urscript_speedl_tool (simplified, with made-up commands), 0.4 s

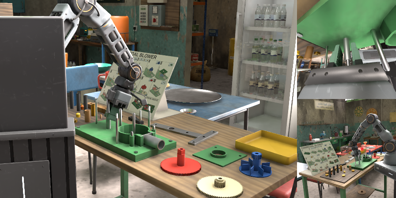R -137 403 1348, -37 91 -18, 45 0 -89, 26. Base. Camera 474, 0 24 97, 100 -1 0

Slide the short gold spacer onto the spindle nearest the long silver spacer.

speedl(in_tool([-0.019, 0.000, -0.043, 0.00, 0.00, 0.00]), a=5)
rq_move(184)
set_base([0.000, 0.000, 0.000])
